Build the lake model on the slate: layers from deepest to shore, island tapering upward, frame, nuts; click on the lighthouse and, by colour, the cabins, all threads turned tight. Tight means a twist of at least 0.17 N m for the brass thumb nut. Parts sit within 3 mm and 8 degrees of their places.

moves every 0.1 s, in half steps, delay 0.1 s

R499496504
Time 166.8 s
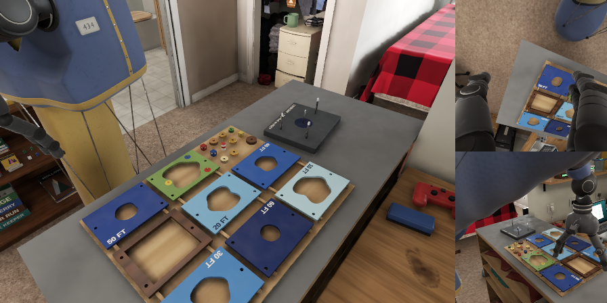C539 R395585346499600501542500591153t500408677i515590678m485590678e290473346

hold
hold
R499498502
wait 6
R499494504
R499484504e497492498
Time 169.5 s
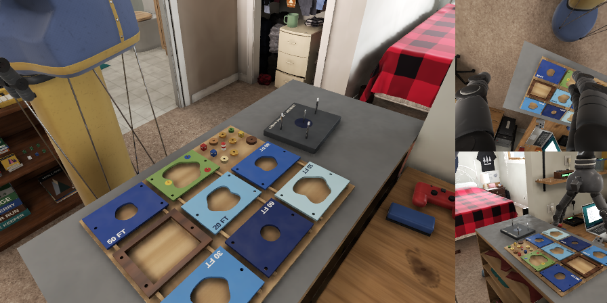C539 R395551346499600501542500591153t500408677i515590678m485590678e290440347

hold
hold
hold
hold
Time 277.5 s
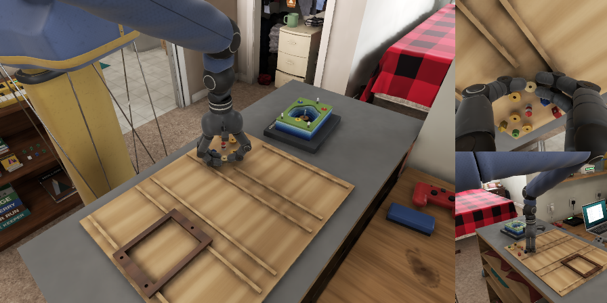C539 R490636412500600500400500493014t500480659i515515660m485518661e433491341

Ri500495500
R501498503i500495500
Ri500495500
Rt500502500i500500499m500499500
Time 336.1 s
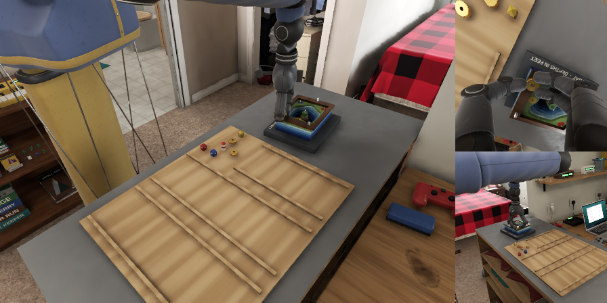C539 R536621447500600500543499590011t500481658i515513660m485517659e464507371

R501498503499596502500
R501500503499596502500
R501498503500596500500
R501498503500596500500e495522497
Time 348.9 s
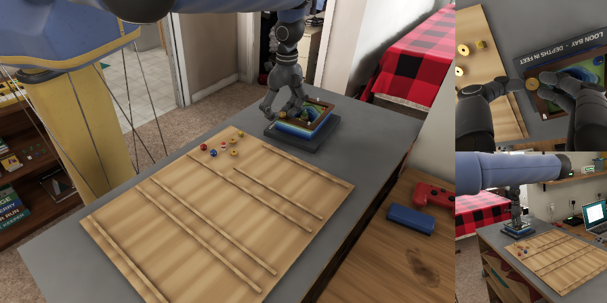C539 R536621447500600500580500560025t500476658i515523660m485523660e464510372

R501496503500406500500e507474507
R501498503500404500500
R502498501498404499500
R501498503498406499500e507468507
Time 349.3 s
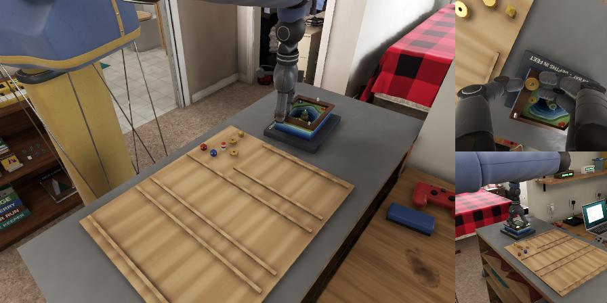C539 R537621447500600500519500598025t500476658i515523660m485523660e465504373

R501496503500404500500
R502496504500404500500
R499498504500404500500
R501496503498404499500e507468514
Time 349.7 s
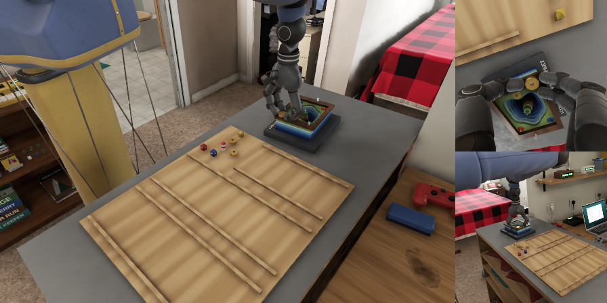C539 R537621447500600500448500585025t500476658i515523660m485523660e467497375

R499498504500404500500
R498496506500402500500
R499496504501402498500e506462516
R499496504501400498500
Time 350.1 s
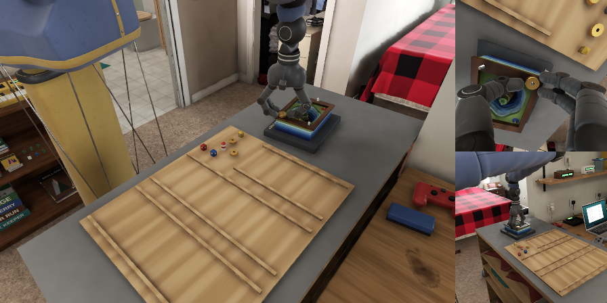C539 R537621447500600500402500519025t500476658i515523660m485523660e468487379

R499496504498398499500
R498498506498402499500
R498498503500402500500
R498498503500400500500e506462523
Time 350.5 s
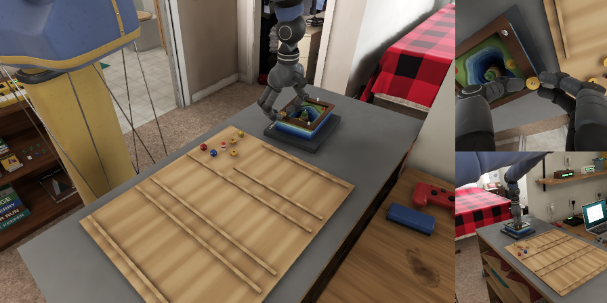C539 R537621448500600500412500453025t500476658i515523660m485523660e470481382

R498496503500400500500
R497496505500400500500
R498496503501400498500
R498498503501398498500e507462533
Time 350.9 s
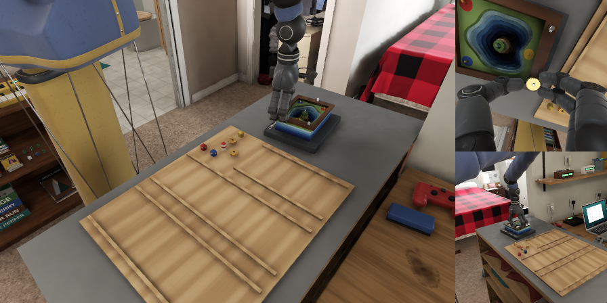C539 R537621448499600500468500405025t500476658i515523660m485523660e471471388

R496496502498396499500
R496496502498396499500
R498496503500398500500
R499498502500398500500t500502501i500497500m500498501
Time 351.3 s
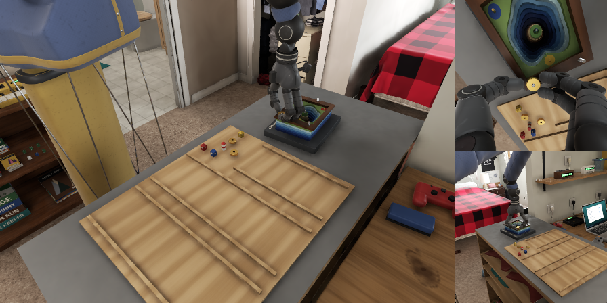C539 R537621448500600500554500416024t500476658i515523660m485523660e472459398

R497498501500432500500t500504501i500495500m500495501
R499496502500476500500t500504500i500495500m500495500
R499498502500496500500t500504500i500495500m500494500
Rt500499500i500495500m500500499
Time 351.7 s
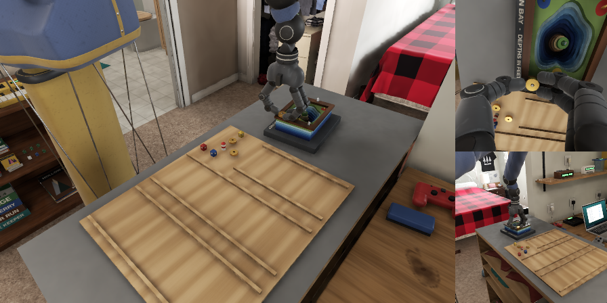C539 R536621447500600500583500444017t500479659i515518660m485519661e473456401

Ri500495499
Rt500500499i500499499m500498499
Rt500503499i500499499m500495499
Rt500505497i500497498m500494498
Rt500506497m500494498
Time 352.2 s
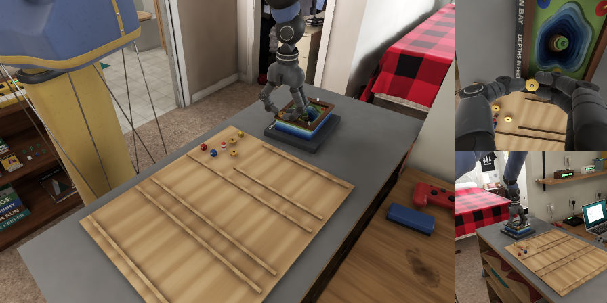C539 R537621447500600500583500444015t500480658i515515660m485519660e473456401

Ri500496498
Rm500494497
Rt500505498m500493497
hold
Ri500496499
R498498503500502500500t500506497
R498498503500534500500t500509496i500493497m500489496
R499498504500572500500t500512494i500491495m500487494e497544460
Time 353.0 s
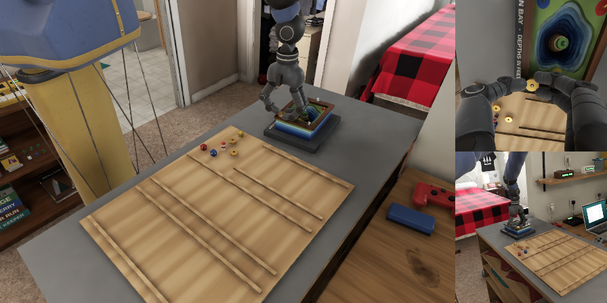C539 R537621448500600500577500436011t500482658i515513659m485518661e472458400

R498498503500592500500t500513493i500490495m500485493e495568442
R498498503500598500500t500514492i500490495m500484492
R498498503500600500500t500514491i500489494m500483491
R498498503500598500500t500516491i500488494m500482491
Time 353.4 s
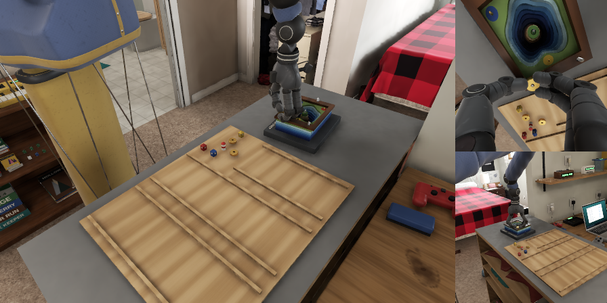C539 R537621448500600500516500401009t500483658i515512659m485517660e471469389

R498498503500598500500
R497498505499598502500
R497498505499598502500
R497500505500598500500e498544482
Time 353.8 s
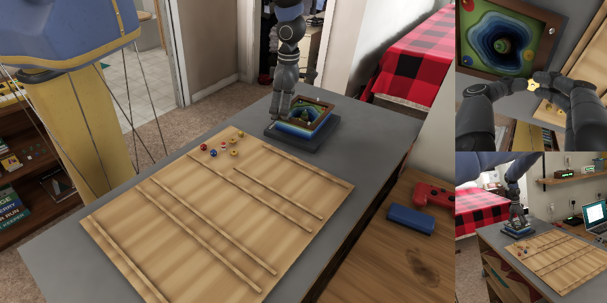C539 R538621447500600500454500411008t500484658i515512659m485517660e470476384

R497500505500600500500
R497500505500600500500
R497500505500598500500
R498500506500596500500e498540489
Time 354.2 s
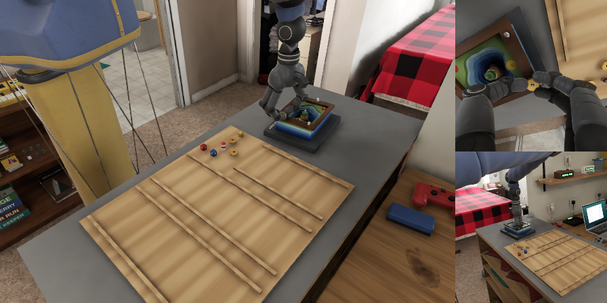C539 R538621447500600500403500475008t500483658i515511659m485516660e468487378

R497500508500584500500e501518498
R497500508500568500500e501516498
R499500509502560501500e501524498
R499500509502556501500
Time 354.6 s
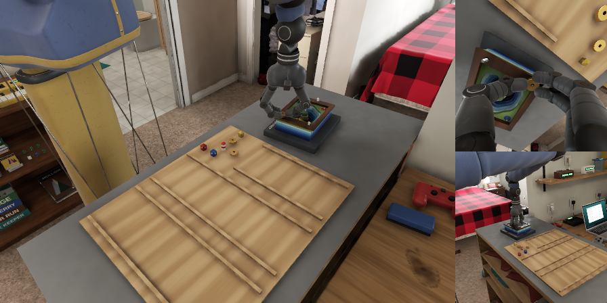C539 R537621446500600500403500524008t500483658i515511659m485516660e468489377

R499500509500544500500
R502500508500528500500
R502500508500522500500
R502500508500520500500
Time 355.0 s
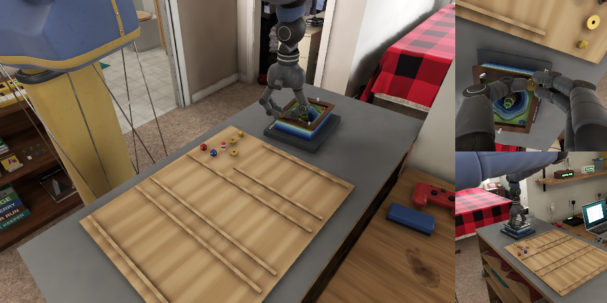C539 R537621446500600500414500552008t500483658i515511659m485516660e467493375

R502500508500520500500
R502500508500520500500
R502500508500520500500
R502500508500520500500
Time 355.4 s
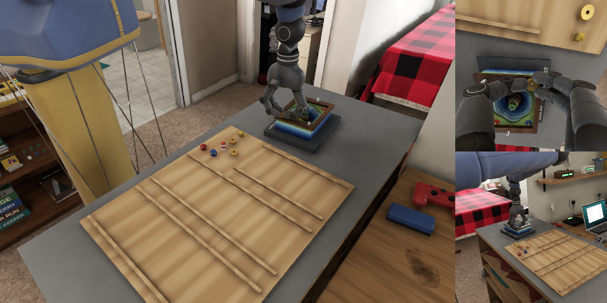C539 R537621446500600500422500563008t500483658i515511659m485516660e466495375

R502500508500520500500
R502500508500522500500
R502500508500522500500
R502500508500520500500e504506508
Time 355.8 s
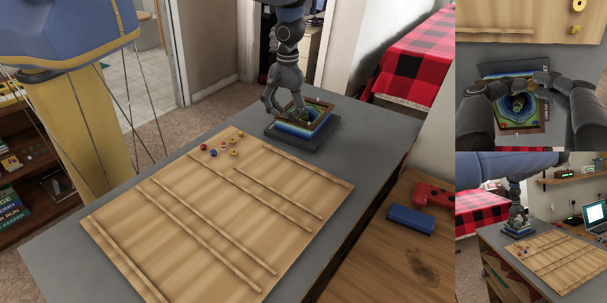C539 R537621446500600500431500572008t500483658i515511659m485516660e466496374

R502500508500520500500e504496508
R503500509500520500500e507492512
R503498509500520500500
R504498508500520500500
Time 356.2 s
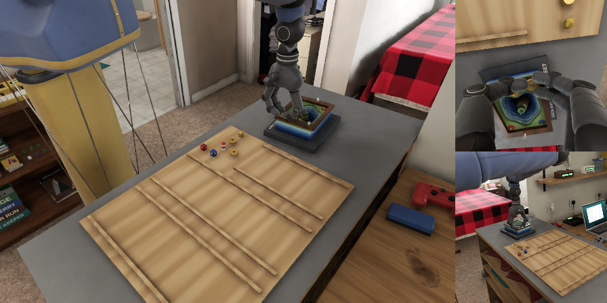C539 R537621446500600500441500581008t500483658i515511659m485516660e466495375

R503498507500520500500
R503498507500522500500
R504500508500522500500
R504500508500520500500
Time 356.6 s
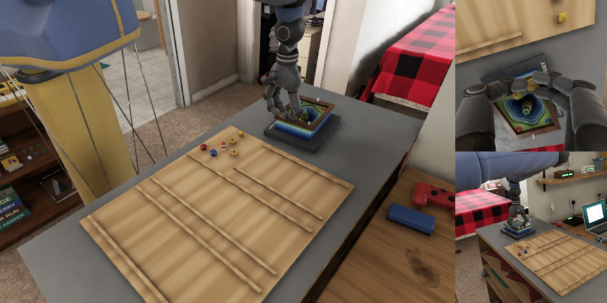C539 R537621446500600500454500589008t500483658i515511659m485516660e466496374

R504498508500520500500e507494512
R504498508500522500500e509480515
R504498508500520500500e507482512
R504498508500522500500
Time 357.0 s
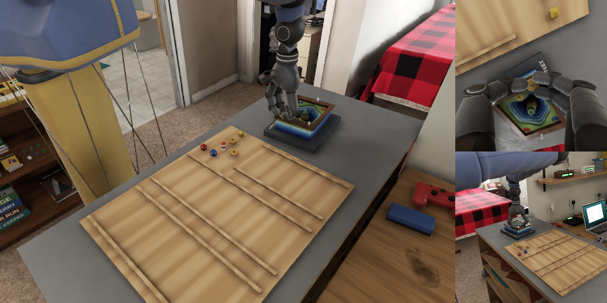C539 R536621446500600500466500594008t500483658i515511659m485516660e467494375

R504498508500534500500
R504500505500548500500
R504500505500556500500
R504498505500558500500e504494508
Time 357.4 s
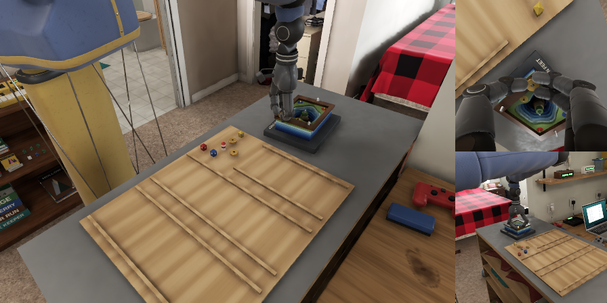C539 R536621446500600500498500600008t500483658i515510659m485517660e466497374

R506498506500558500500t500516490i500491496e507482512
R501498503500484500500e498518496
hold
hold
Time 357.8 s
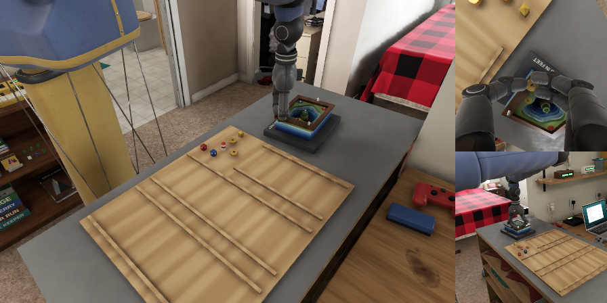C539 R536621447500600500503500600008t500483658i515508658m485517661e466496374

hold
hold
R504500505500504500500
R507500504500508500500
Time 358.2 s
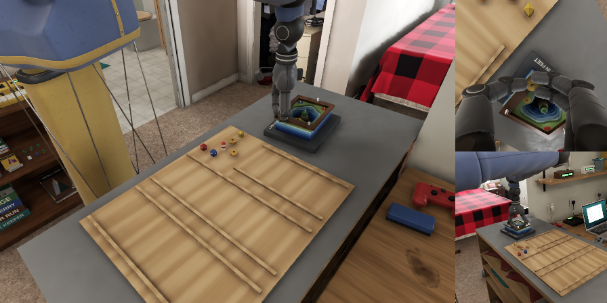C539 R536621447500600500503500600008t500483659i515508659m485517661e466497374

R507500504500510500500e504500505
R507500504500510500500t500517489i500493497m500482490e504490505
Re504494508
hold
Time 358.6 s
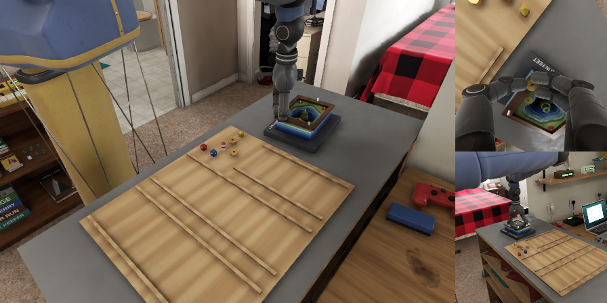C539 R536621447500600500509500600008t500483659i515508658m485517661e466496374

Ri500491494m500483491
hold
hold
R507500504500504500500
R507500504500506500500
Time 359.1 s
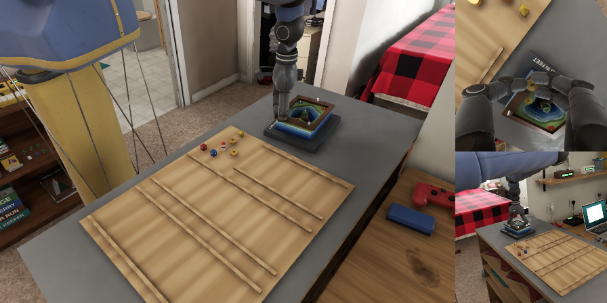C539 R536621447500600500509500600008t500483659i515508658m485517661e466495375

R507500504501506498500
hold
R507500504500504500500
hold
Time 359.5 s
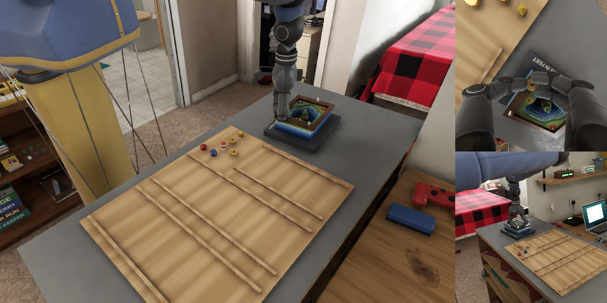C539 R536621447500600500512500599008t500483659i515508658m485517661e466496374

hold
R507500504500504500500
hold
R507500504500506500500
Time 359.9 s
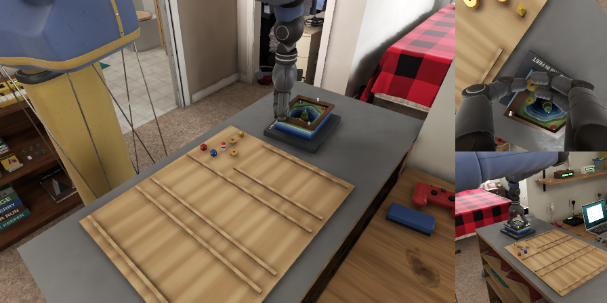C539 R536621447500600500513500599007t500483659i515508658m485517661e466496374

R507500504500506500500
hold
hold
R499498502500500500500
hold
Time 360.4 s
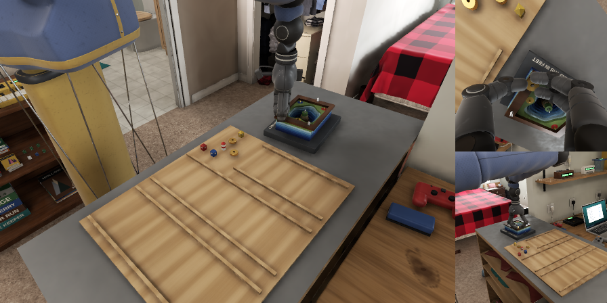C539 R536621447500600500515500599007t500483659i515507658m485517661e466496374

hold
Ri500493496
R498496503500500500500
hold
hold
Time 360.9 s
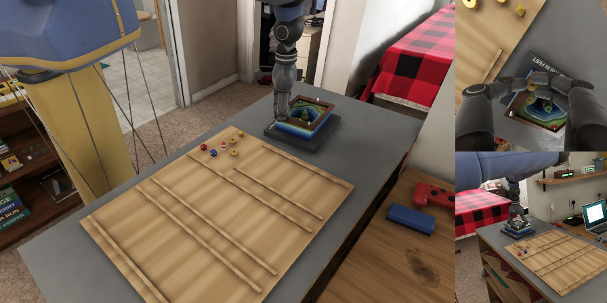C539 R536621447500600500514500599007t500483659i515507657m485517661e466496374

hold
R498496503500500500500
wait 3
Rt500514491i500495497m500485492
Rt500506497i500498499m500494498
Rt500499500i500501500m500501500
R498498503t500498500i500502500m500502500
Rt500496500i500504500m500502499
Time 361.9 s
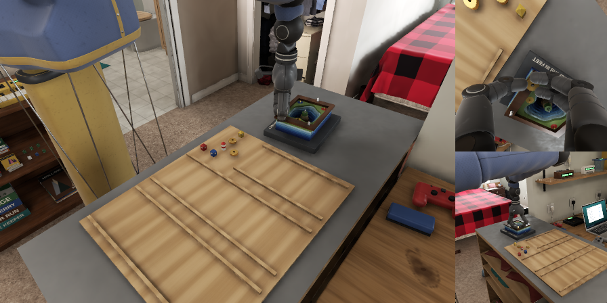C539 R536620447500600500514500599009t500482659i515507657m485519662e466495374

Rt500496500i500505500m500503499
Rt500493500i500512501m500506499
Rt500496500i500511502
Rt500499500i500509502m500501500
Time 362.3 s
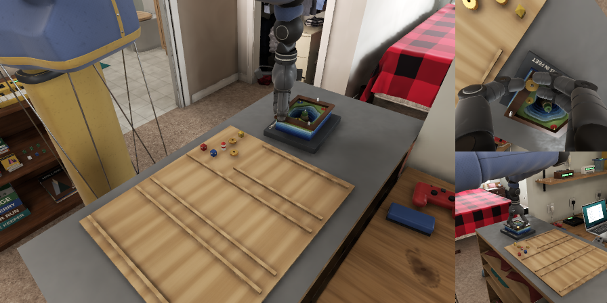C539 R536620447500600500514500599019t500477659i515513658m485522660e466496374

hold
Ri500502501m500498500
hold
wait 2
R503484502500504500500
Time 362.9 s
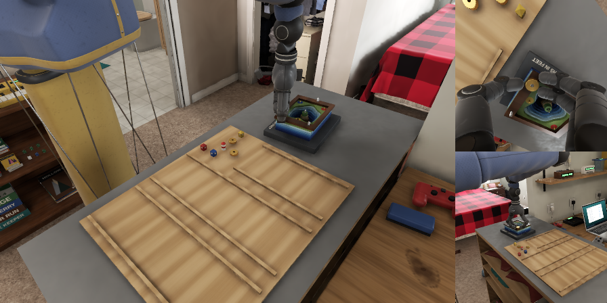C539 R536620447500600500514500599025t500476659i515522660m485523660e466496374

R505470503500502500500e501468506
R497458498500488500500e498442506
R486454493500472500500e491438499
R474468488500456500500
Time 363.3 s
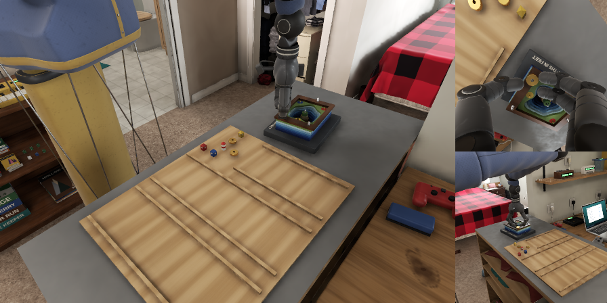C539 R536615446500600500512500599025t500476659i515522660m485523660e466488375

R467488481500442500500
R464496479500436500500
R465498480500436500500e479492474
R465498480499436502500e480496475
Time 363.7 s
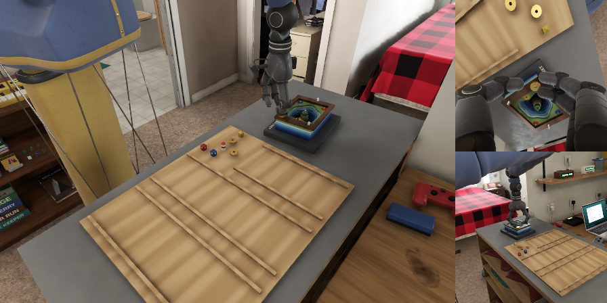C539 R530611442501600500471500596025t500476659i515522660m485523660e461480370

R464498481499436502500e479488477
R464496481498436499500e478482479
R465496480498434499500e479480481
R464498479499436502500e480480482
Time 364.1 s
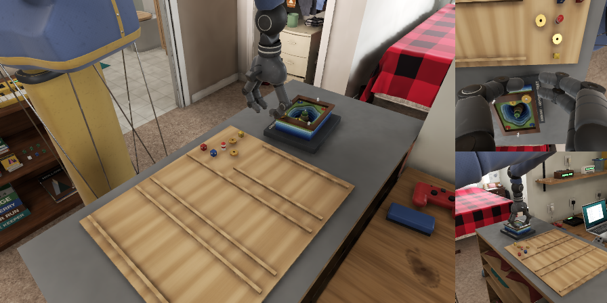C539 R522611437500600500429500570025t500476659i515522660m485523660e456477365

R464498479500436500500e477480480
R464498479500436500500e478480483
R463498480500434500500e478482483
R465496480500434500500e478480483
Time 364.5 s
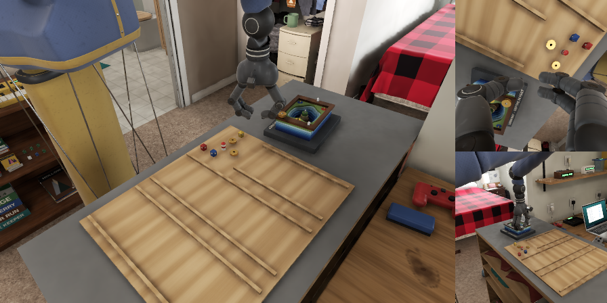C539 R514612432500600500404500528025t500476659i515522660m485523660e451471361

R465498480498436499500
R465500480498436499500
R464502479499436502500
R463514480499436502500e483492486
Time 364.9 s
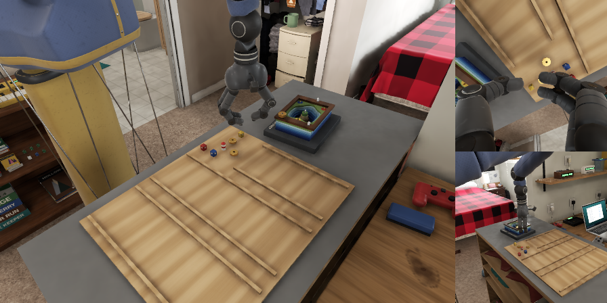C539 R506612427501600500402501478025t500476659i515522660m485523660e446466358

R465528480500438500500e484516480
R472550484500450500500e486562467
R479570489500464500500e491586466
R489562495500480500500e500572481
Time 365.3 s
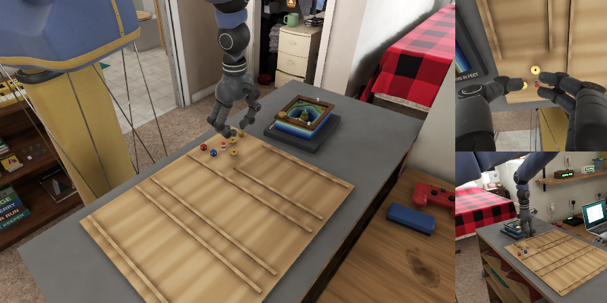C539 R499618422500600500422500438025t500476659i515522660m485523660e442471353

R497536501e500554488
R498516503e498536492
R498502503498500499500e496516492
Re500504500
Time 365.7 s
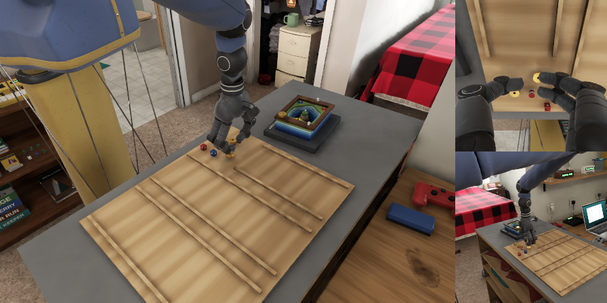C539 R498629421500600501428500431025t500476659i515522660m485523660e442482350

hold
R499496502
R499488502
R499476502
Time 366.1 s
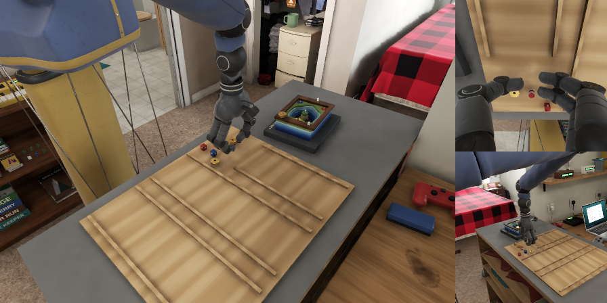C539 R498628421500600500428500431025t500476659i515522660m485523660e442482350

R501460503e496472499
R499450504
R499456504
R498472503
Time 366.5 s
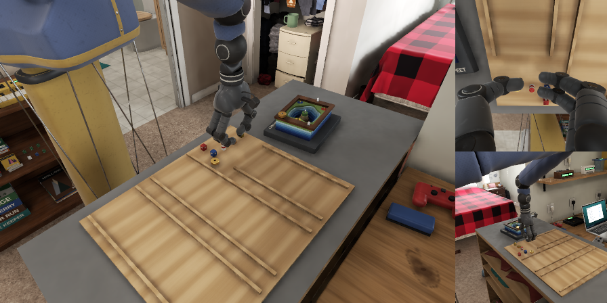C539 R498620421500600500428500431025t500476659i515522660m485523660e441475349

R499482502
R499494502
hold
hold
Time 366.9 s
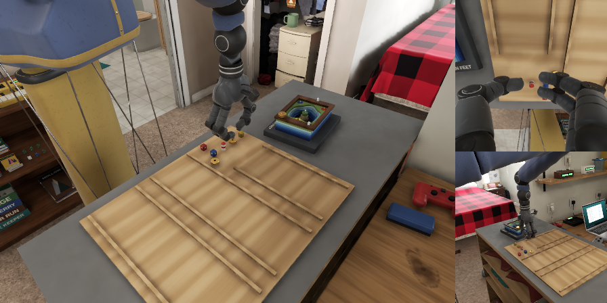C539 R498617421500600500428500431025t500476659i515522660m485523660e440474349

R499496509500488500500
R497496515500474500500
R497498522500460500500
R497498529500446500500
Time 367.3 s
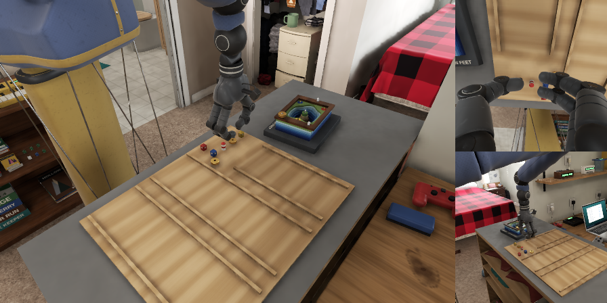C539 R498617422500600500435500424025t500476659i515522660m485523660e441474350

R496498531498440499500e521486523
R496498531498440499500e521484523
R496496531500438500500e517484521
R496496531500438500500
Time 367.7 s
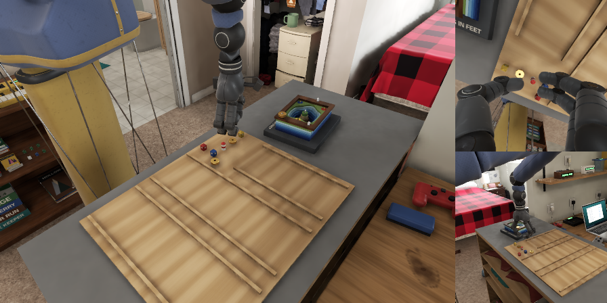C539 R497617429500600500479500402025t500476659i515522660m485523660e446469356

R496502531500440500500
R497510529500444500500
R499530523500456500500e519528510
R499548516500472500500e511566490
